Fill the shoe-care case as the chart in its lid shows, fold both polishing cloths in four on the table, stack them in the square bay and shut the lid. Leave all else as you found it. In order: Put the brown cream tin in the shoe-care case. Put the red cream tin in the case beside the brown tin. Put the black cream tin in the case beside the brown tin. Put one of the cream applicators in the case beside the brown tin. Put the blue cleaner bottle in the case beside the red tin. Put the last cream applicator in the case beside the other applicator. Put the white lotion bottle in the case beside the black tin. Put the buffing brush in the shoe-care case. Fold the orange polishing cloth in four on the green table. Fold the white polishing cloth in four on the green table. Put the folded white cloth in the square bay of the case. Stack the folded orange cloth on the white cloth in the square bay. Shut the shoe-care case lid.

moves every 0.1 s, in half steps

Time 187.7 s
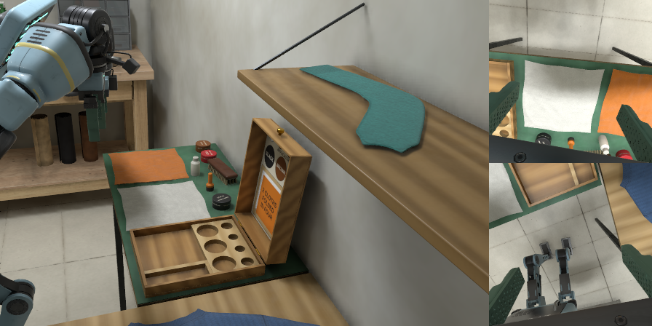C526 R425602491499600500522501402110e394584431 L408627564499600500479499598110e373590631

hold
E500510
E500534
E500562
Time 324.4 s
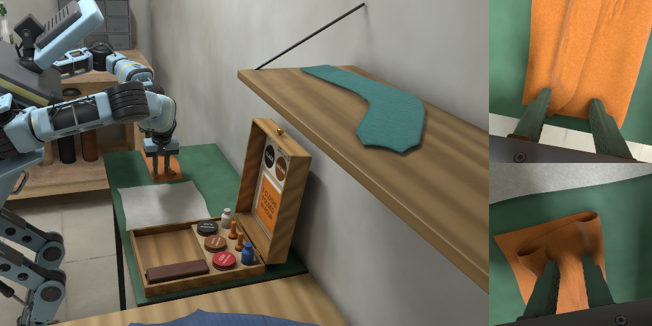C526 R437696623494598516406500466025e431606547 L426699668507599484406501466043e365623724

R502508501500500500493
R502504501
R502502501500500500493
hold
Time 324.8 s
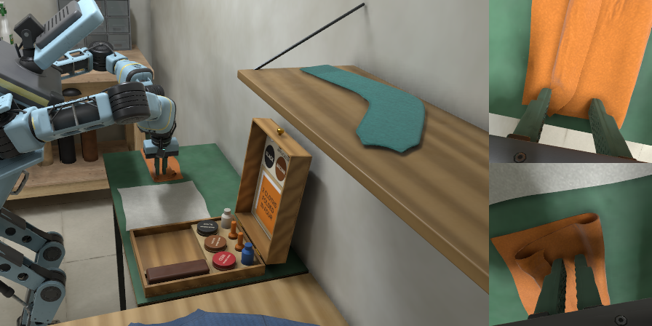C526 R437697623494598516406500466012e431607547 L426699668507599484406501466043e365623724

R502502501500500500496
R502504501
R502508501500500500497
R502510501
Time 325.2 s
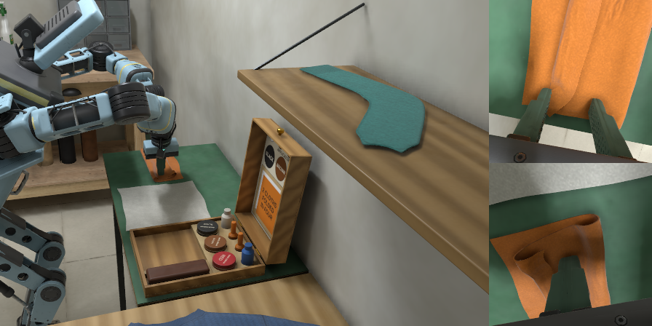C526 R437698623494598516406500466000e431607547 L426699668507599484406501466043e365623724

R502510501
hold
hold
R504510501499500502508 L505514504
R506510502499500502511 L505514504501500498504
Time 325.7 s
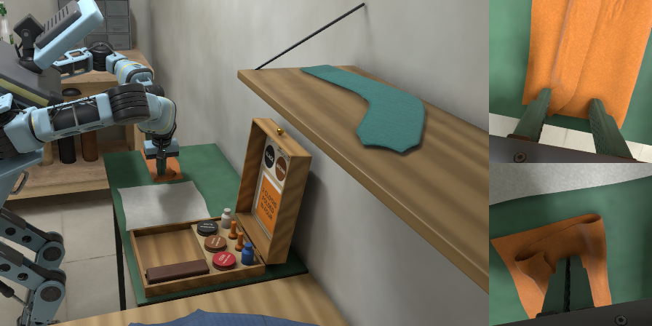C526 R438698623494598517406500466009e431607547 L426699668507598484406502466043e365623724

R508510503 L507514505
R506510502500500500506 L507514505501500498505
R508510503
R508510503500500500506 L504514501
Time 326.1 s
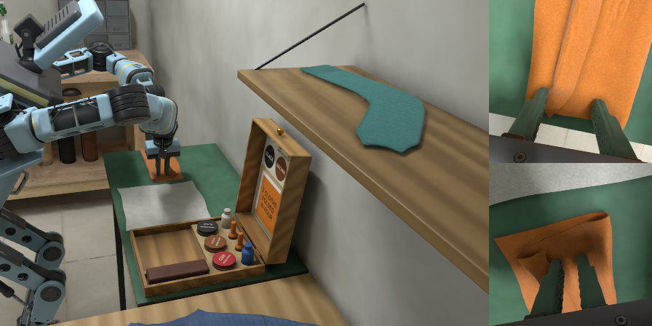C526 R439698624494598517406500466021e432608548 L427699668508598484406502466049e365623724

R509510503 L506514502e503498497
R508510503500500500505 L505514504501500498503
R509510503
R508510503500500500506 L505514504
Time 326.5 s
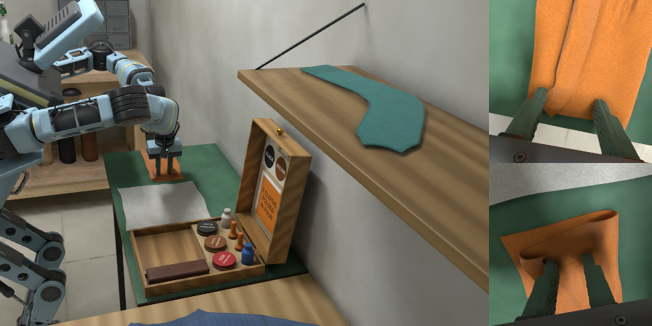C526 R440698624494598517406500466032e432609548 L427699668508598484406502466053e366622723

R509510503
R506510502500500500505 L506514502501500498504
R509510503 L508514503
R508510503500500500506
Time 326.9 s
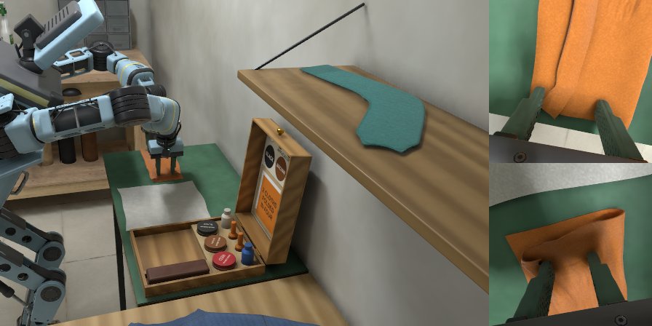C526 R442698625494598517406500466043e432609548 L428699668507598484406502466057e366623723

R510510502 L505514504
R506510502
R506510502
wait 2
L506508502
L504502501
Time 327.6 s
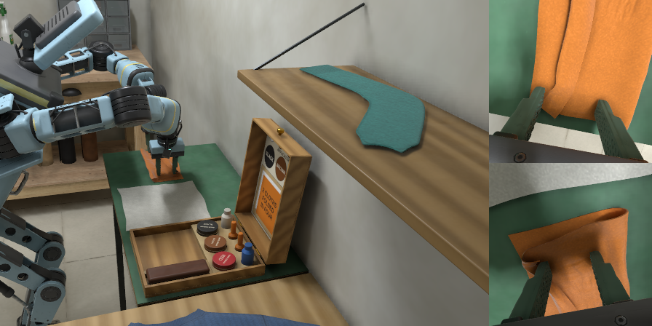C526 R442698625494598517406500466044e432610548 L428699668507598484406501466057e366623723

L504496501
L504490501501498498503
R504510499 L502490501
hold
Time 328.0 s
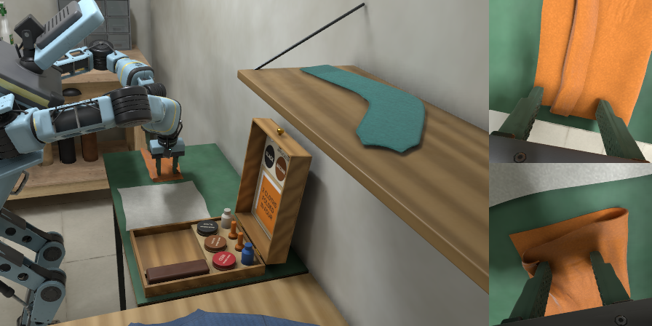C526 R442698625494598517406500466044e432610548 L428697668508598485406502465060e366622723

hold
hold
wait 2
L502494501500502500493
L501488498
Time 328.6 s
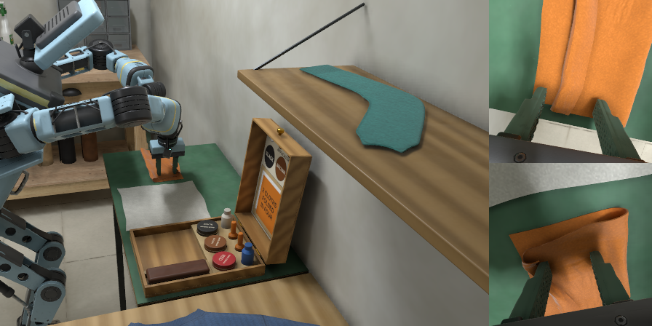C526 R442698625494598517406500466044e432610548 L428696668508598485406503466053e365621723

L498480495499500502493
L494480494
L487492489499500502493
L485508484
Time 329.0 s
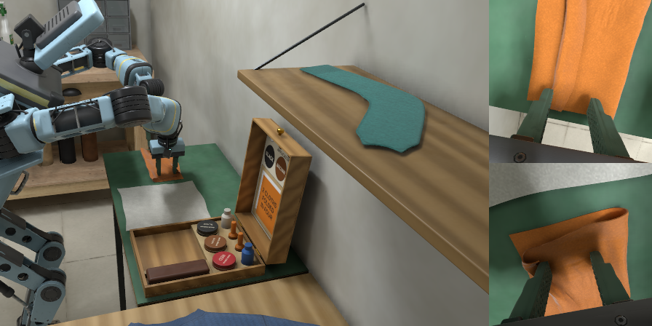C526 R442698625494598517406500466044e432610548 L426693666507598484406502466039e365620724

L488520487499500502493
L494526494
L499522497499500502493
L500516500
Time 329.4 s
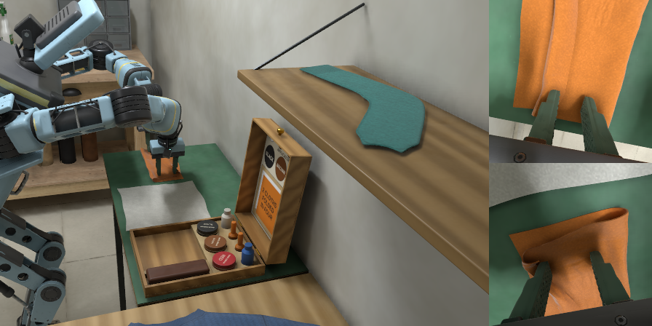C526 R442698625494598517406500466044e432610548 L424697665506599484406500466025e365622723

L502508501500500500493
hold
L502500501498500499493
hold
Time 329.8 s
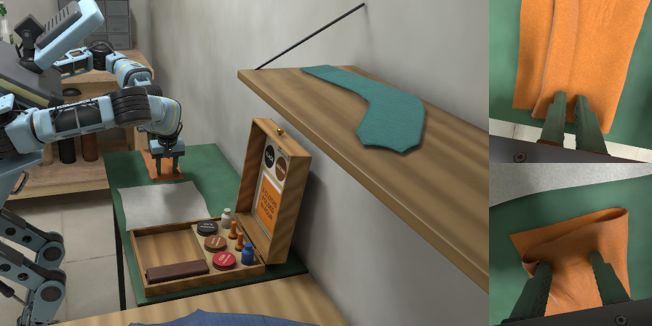C526 R442698625494598517406500466044e432610548 L424698665507598483406501466011e365622724

L500502500500500500496
hold
L502502501500500500497
L502504501
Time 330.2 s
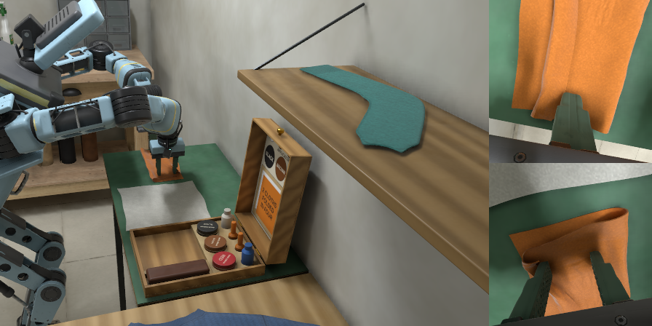C526 R442698625494598517406500466044e432610548 L424698665507598484406501466000e365622724

L502508501
L502510501
L502510501
hold
hold
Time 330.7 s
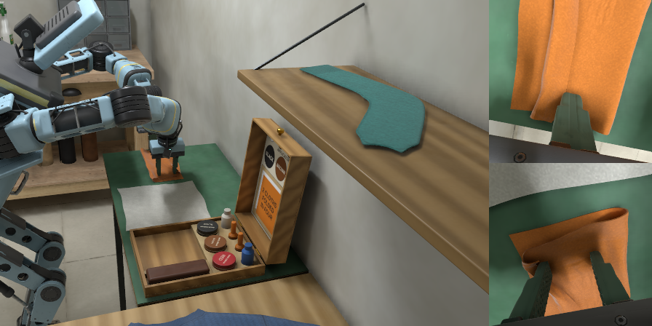C526 R442698625494598517406500466044e432610548 L424699665507598483406501466000e365623724

R506510500500500500503 L506510502499500502508
R506510500500500500506 L508510503500500500512
R506510502 L508510503
R506510500498500499504 L504510501501502503506
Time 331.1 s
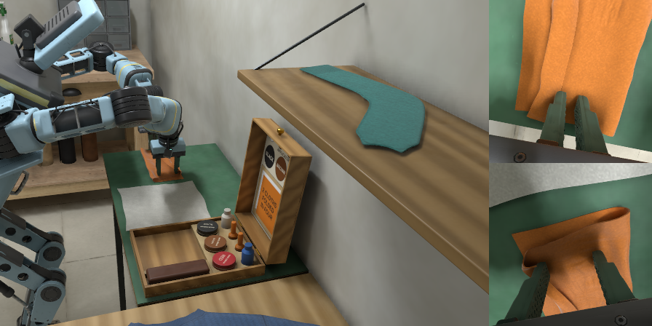C526 R443698625494598517406500466053e432610548 L426699665507598484406501466017e366623724

L508510503
R506510500500500500504 L508510503500500500507
L509508503e503500497
R506510500500500500504 L506510502500500500506e503498497
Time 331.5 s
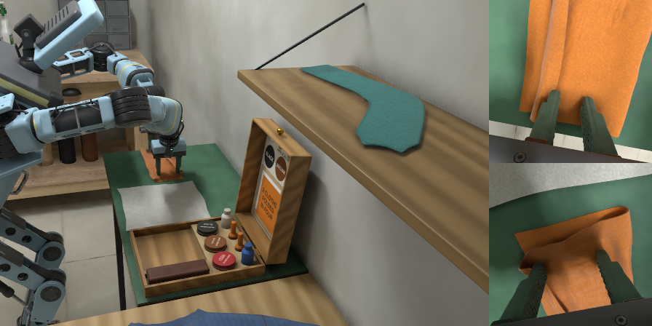C526 R444698625494598517406500466060e432610549 L427699666507598484406501466029e366623723

R508510501 L509510503
R506510500500498500503 L508510503500500500506
R508510503 L509510503
R508510501500500500504 L508510503500500500506
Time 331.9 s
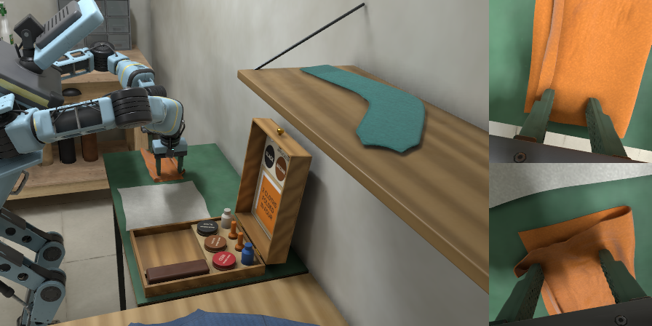C526 R445698626494598517406500466066e432611549 L428699666507598484406501466042e367623722

L511510504
R506510500498500499504 L509510503500500500506
L509510503
R506510502500500500503 L508510503500500500506
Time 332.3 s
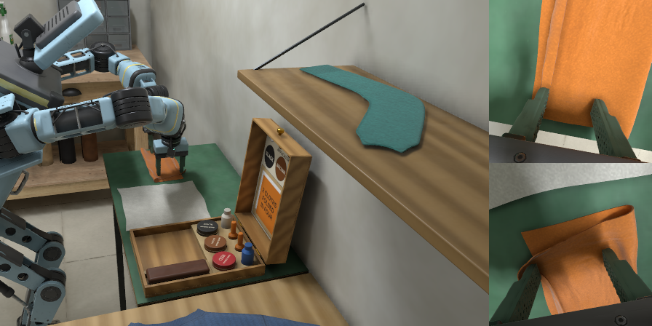C526 R445698626494598517406500466073e432611549 L430699667506598484406500466053e368623722

L509510503
R506510500500500500503 L509510505501500498506
R508510501 L511510506
R506510502500500500504 L509510505500500500506
